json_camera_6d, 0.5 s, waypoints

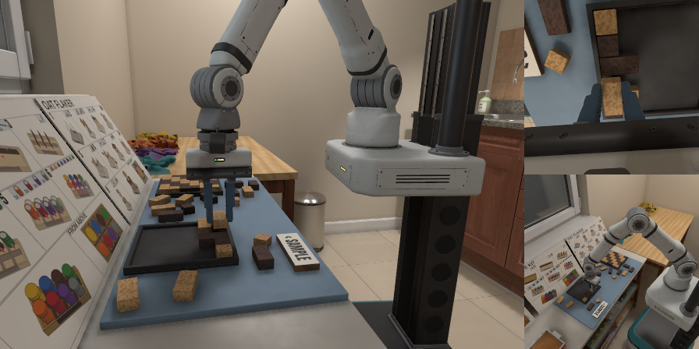R -77 74 619, -1 97 23, -98 4 -20, 24. Camera 278, 1 -97 -23
{"arm": {"position": [-0.077, 0.074, 0.619], "rotation": [0.205, 0.224, -0.953, -0.979, 0.038, -0.202], "gripper": 0.024}}

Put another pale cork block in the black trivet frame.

{"arm": {"position": [-0.078, 0.093, 0.624], "rotation": [0.205, 0.224, -0.953, -0.979, 0.038, -0.202], "gripper": 0.000}}
